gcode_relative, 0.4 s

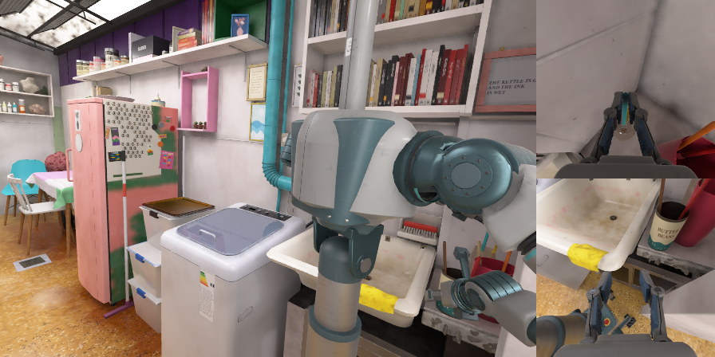R 281 -84 156, 52 63 -57, 77 -64 0, 45. L 780 45 267, 79 -40 -46, -45 -89 1, 9. Base. Camera -414 -416 539, 46 88 -16, 89 -45 6

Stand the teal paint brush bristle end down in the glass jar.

T2 G91 G1 X-4.7 Y2.0 Z-59.3 A0.0 B0.0 C0.0 S0.3
